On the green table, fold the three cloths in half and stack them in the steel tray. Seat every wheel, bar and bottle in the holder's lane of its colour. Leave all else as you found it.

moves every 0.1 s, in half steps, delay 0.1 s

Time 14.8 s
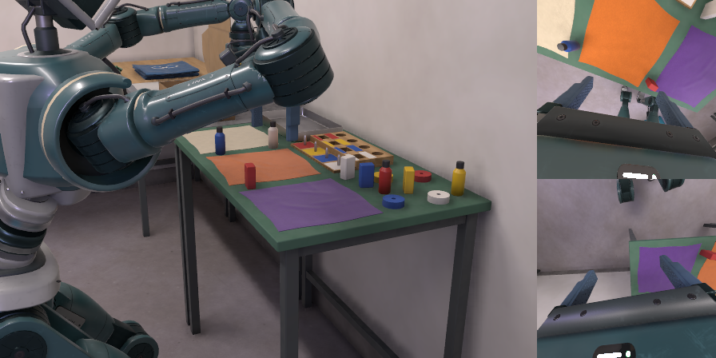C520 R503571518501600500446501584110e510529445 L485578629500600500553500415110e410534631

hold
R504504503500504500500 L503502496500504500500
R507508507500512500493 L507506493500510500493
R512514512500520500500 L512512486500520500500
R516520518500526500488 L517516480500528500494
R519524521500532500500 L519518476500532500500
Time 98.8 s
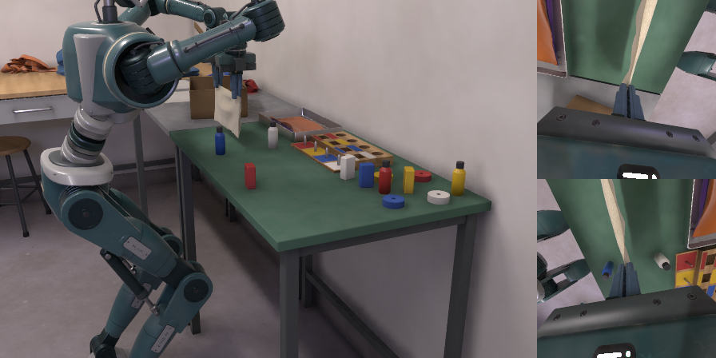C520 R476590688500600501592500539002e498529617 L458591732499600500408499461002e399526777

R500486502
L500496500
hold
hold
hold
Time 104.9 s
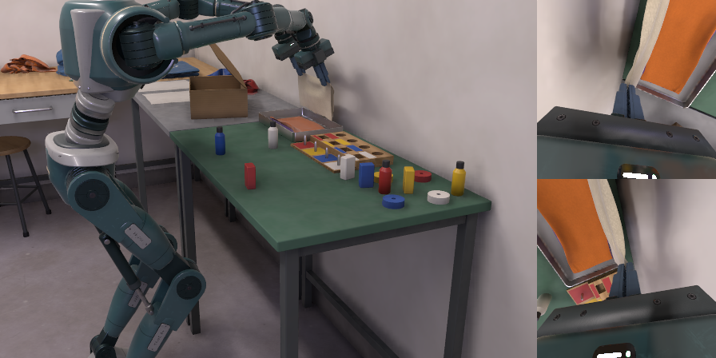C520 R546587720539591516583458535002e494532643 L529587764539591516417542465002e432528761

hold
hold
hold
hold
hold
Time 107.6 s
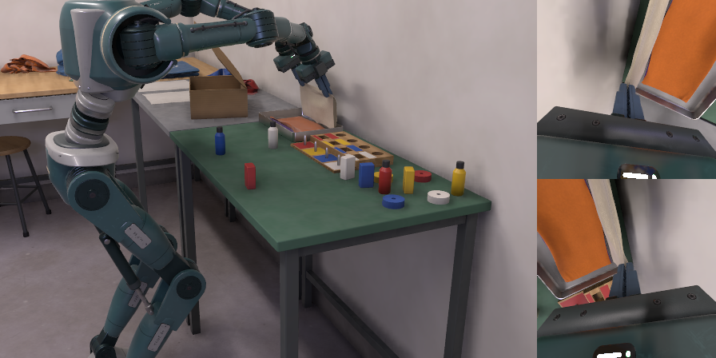C520 R548597721543588518581453535002e495537643 L530597765543589518418546466002e435525757

R483520492 L483520494500500502500e492506513
R477522489497500504500 L477522491497500504500e490508517
R475522488497500506500 L473524490497500506500e487510518
R471524488497500506500 L471526488e487514520
R471526488497500504500 L471526488499500504500e485514520
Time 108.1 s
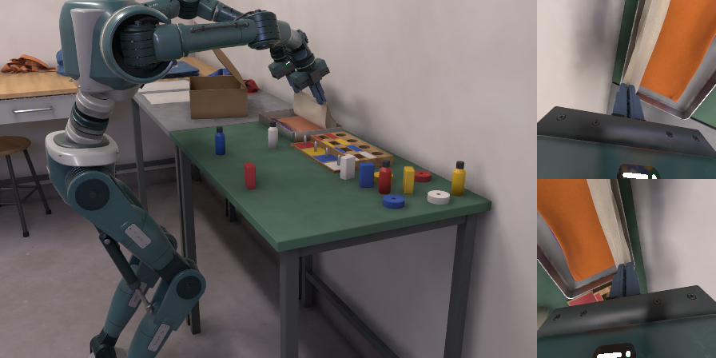C520 R543603718540590517583456535002e496538641 L525603763540590517417544465002e433527761

R471528488497500504500 L469528488497500504500e485510518
R469530488499500504500 L469530488497500506500e488514516
R470530486499500506500 L469530488e487520518
R472530486497500506500 L471530488499500504500
R471530488497500504500e502502498 L471530488497500506500
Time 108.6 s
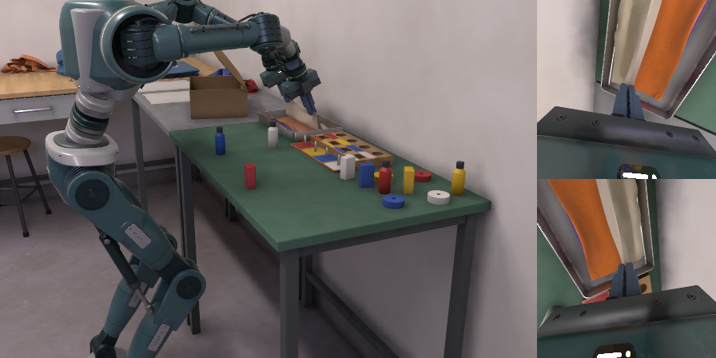C520 R535610715537592516584460536002e498539637 L517610760537591516416540465002e429531766

R469530488497500504500 L471528488
R471526488497500504500 L469528488499500504500
R473526488497500506500 L471526490499500504500
R475520488 L475520490497498506500
R475516488499500504500 L477518491
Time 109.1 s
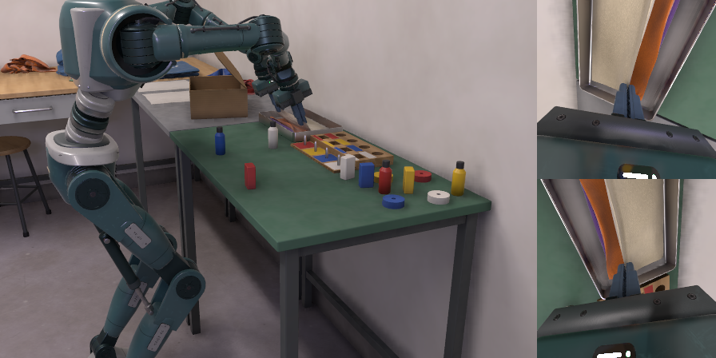C520 R527618712533594514586465537002e498540636 L509618756533593514414536464002e427533768

R479514491 L479514491499500504500
R485512494 L483512494e491512509
R492506497 L490506497500500500500e493510507
hold
hold
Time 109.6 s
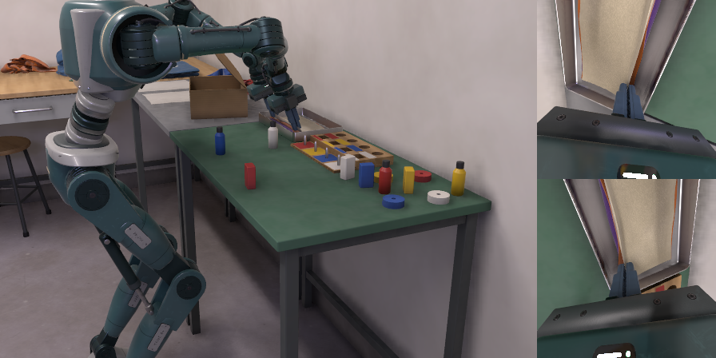C520 R523621710532594514586466537002e499541634 L505621755531594514413534463002e425535770

hold
R498502498 L498500500
R494502497500500500508 L496502499500500500510
L496500499500500500508
hold
R500498500
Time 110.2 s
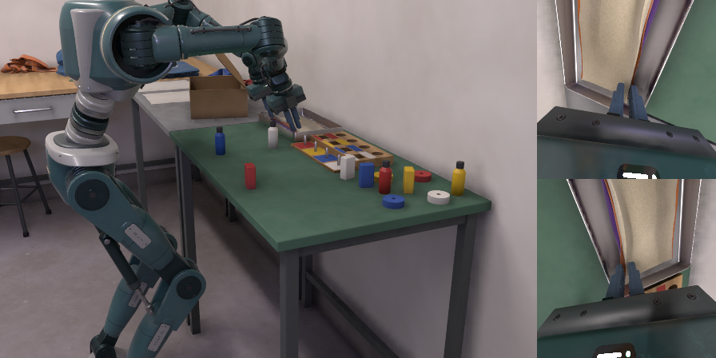C520 R522621709532594514586466537010e499541634 L504621755531594514413534463010e424534770

R500498500500500500510 L500500498500500500510
R500498500 L500498498
R500496500 L500496500
R500494500 L500494500
R500494500 L500494500
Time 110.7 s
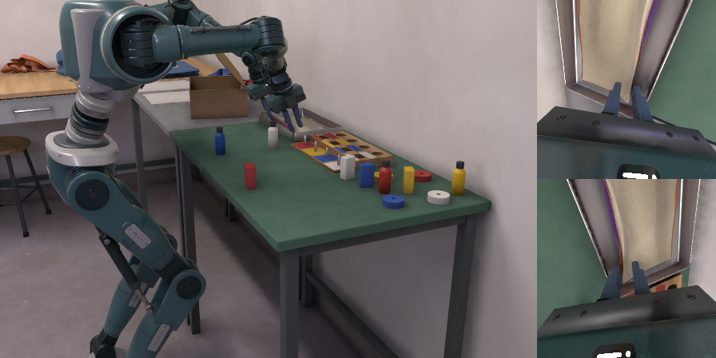C520 R522621709532594514586466537020e499541634 L504621754531594514413534463020e424534770

R496492499 L496492497
R490488497 L490488497
R489480494 L488480496
R490472497 L490472497
R496458499 L496458497
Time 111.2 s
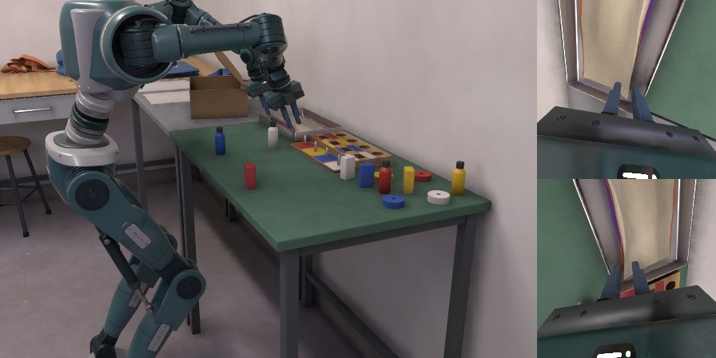C520 R521617709532594514586465537020e500538632 L503618754531594514413534463020e423532771

R502446500 L502446500
R512432500 L512430500e495464495
R516420498 L516420498e497460492
R515412492 L515412492e495460491
R510412487 L510412487e495464491
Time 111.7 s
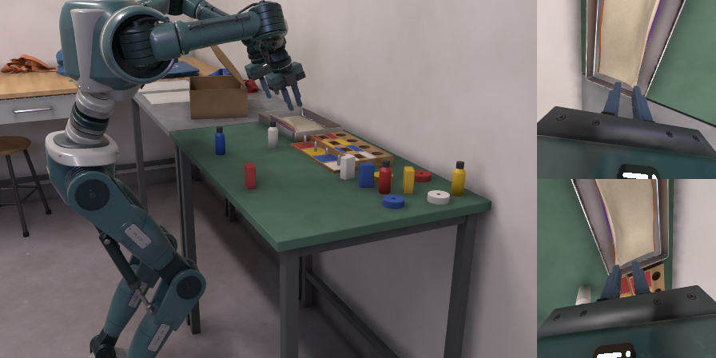C520 R522601709532594514586465537020e500530630 L504601753531594514413534463020e420524771

R508428485 L506428485e497468490
R506448487 L506450487
R503474492 L503474492
hold
L500500500
